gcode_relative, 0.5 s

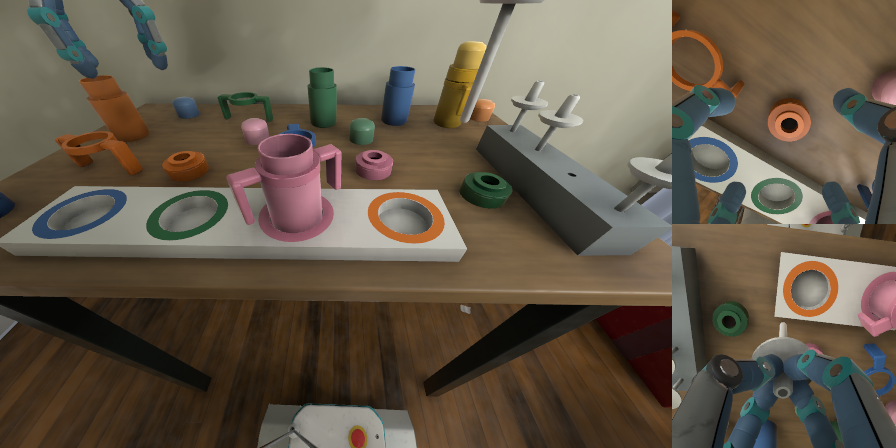R 380 -110 1023, 0 -1 -100, 61 80 -1, 7, tips 0 -10 123, 9 0 122, 0 11 123, -12 0 122. L 505 290 948, -1 -1 -100, 99 -12 0, 87, tips 0 50 123, 50 0 123, 0 -50 123, -50 0 123. Base. Camera 158 3 1001, 71 2 -71, 3 -100 0

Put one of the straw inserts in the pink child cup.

T1 G91 G1 X-19.6 Y111.4 Z3.6 A-0.2 B0.0 C0.5 S0.0
T2 G91 G1 X64.8 Y99.0 Z-8.0 A0.3 B-0.2 C0.5 S87.3
